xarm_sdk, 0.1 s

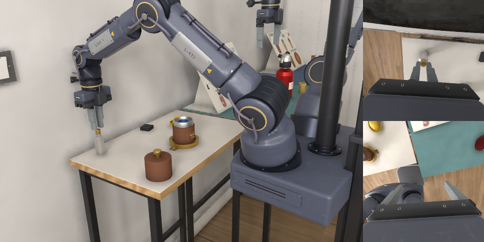R 298 -249 1135, 0 0 -100, 0 -100 0, 110. L 569 352 923, 0 0 -100, 14 -99 0, 16. Base. Camera -310 866 1277, 65 -68 -34, -73 -68 -4
right.set_servo_cartesian([298.5, -248.6, 1134.6, -180.0, 0.1, -0.1])
right.set_gripper_position(850)
left.set_servo_cartesian([568.9, 352.4, 923.2, 179.9, 0.2, 8.1])
left.set_gripper_position(121)
base.move(0.0, 0.0, 0.0)

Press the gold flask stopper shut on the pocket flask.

right.set_servo_cartesian([298.4, -248.6, 1134.6, -179.9, 0.0, -0.1])
left.set_servo_cartesian([568.8, 352.4, 923.1, 179.9, 0.2, 8.1])
left.set_gripper_position(49)
